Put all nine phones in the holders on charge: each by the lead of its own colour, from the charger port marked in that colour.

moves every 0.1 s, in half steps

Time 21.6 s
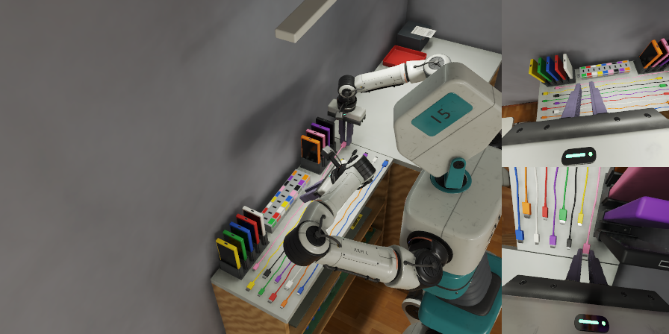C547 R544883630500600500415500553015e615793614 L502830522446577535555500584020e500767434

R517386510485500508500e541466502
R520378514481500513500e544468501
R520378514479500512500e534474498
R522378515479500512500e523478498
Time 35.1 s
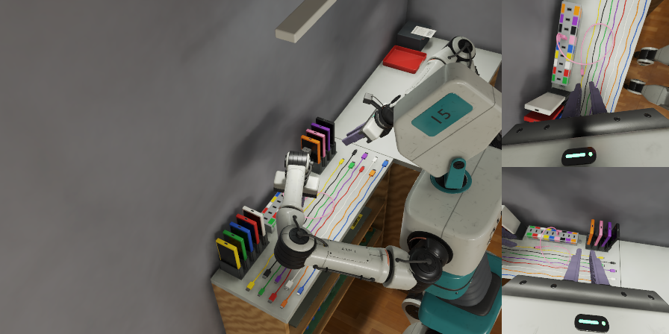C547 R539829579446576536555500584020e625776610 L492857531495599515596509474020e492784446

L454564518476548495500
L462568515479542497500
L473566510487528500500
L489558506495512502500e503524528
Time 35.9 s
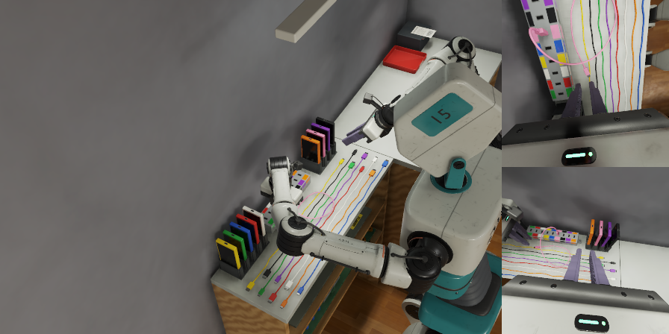C547 R539829579446576535555500584020e626776610 L483877534500600500584500445020e493795461

hold
hold
L500500500500498500500
L505508503500490500500
L511516505500482500500
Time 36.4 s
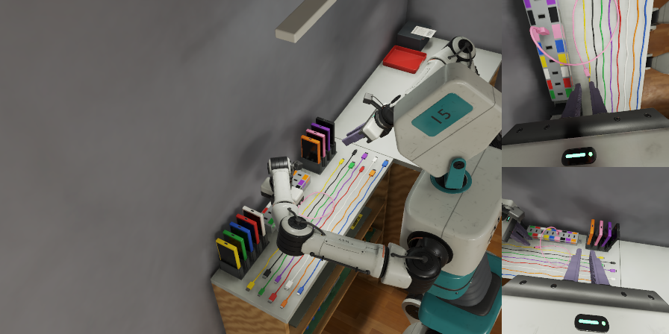C547 R539829579446576535555500584020e626776610 L484878534500600500586500450020e493795461

L516524508500472500500
L518528508500468500500
L515530505501472498500
L509528504501482498500
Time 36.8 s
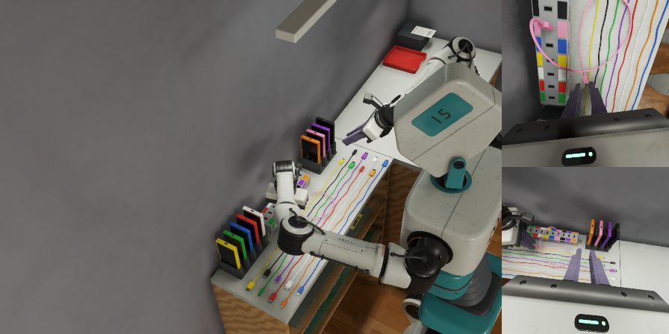C547 R539829579446576535555500584020e626776610 L488884536500600500595500469020e493798463

L504528502500490500500
L502526501
L500516500
L500504500
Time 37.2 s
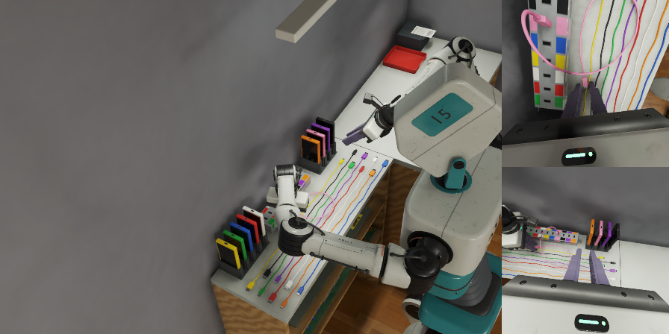C547 R539829579446576535555500584020e626776611 L488888536500600500596500471020e493800464

hold
L500502500500500500480
hold
hold
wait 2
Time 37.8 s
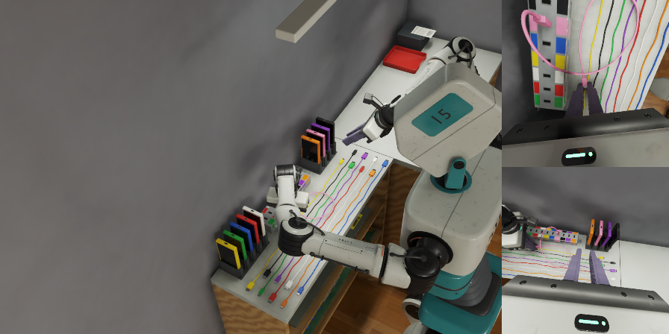C547 R539829579446576535555500584020e626776610 L488888536500600500596500471011e493800464

hold
hold
hold
L498474499
L501442494503502499500
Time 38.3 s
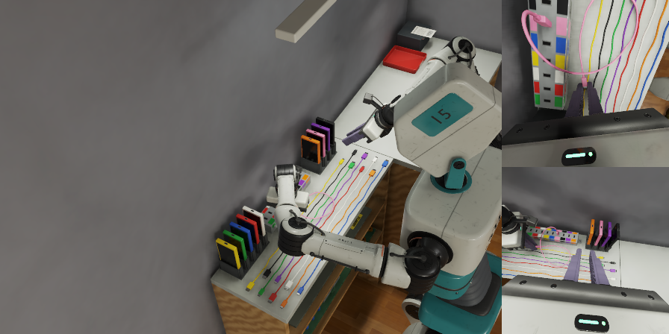C547 R539829579446576535555500584020e626776610 L488886536500600500596500471011e493799463

L507412479513504495500
L516400461523504489500
L520398452532504484500e488466373
L523404451538506480500
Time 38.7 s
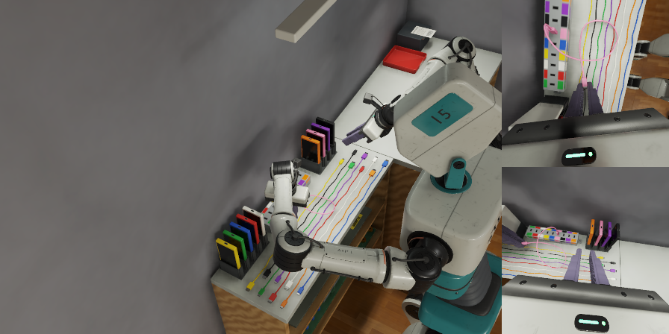C547 R539829579446576535555500584020e626777611 L491866529507599516595499469011e491791444

L526426468543508478500
L525452483547508475500
L525470494549508474500
R497500496500500500505 L525474498551508475500
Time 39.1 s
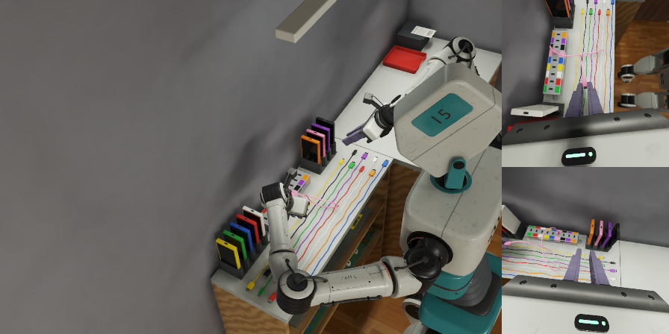C547 R539829579446576535555500584020e626777611 L496854524524585547592495462011e492798418

R490498473 L524476500550510477500
R479498446 L522478499550508477500
R467496419e410452456 L522480499551508475500
R461494400e395446436 L523478498551508475500
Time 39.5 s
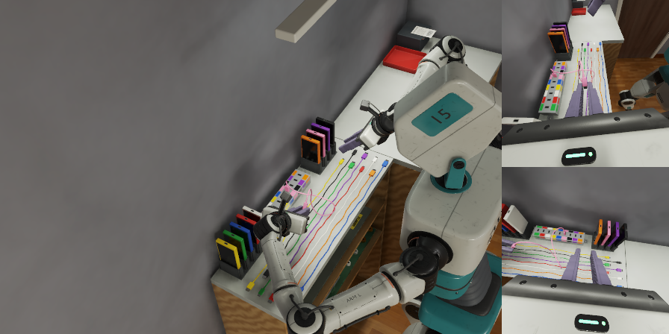C547 R534829568446576535555500584025e614771606 L501849524541556572589494454011e497810404

R458492392e394452424 L522476499550508477500
R458494390e399464418 L522478499550508479500
R457494389e407470410 L522480499547508480500
R457494389e418478407 L520480500544506481500
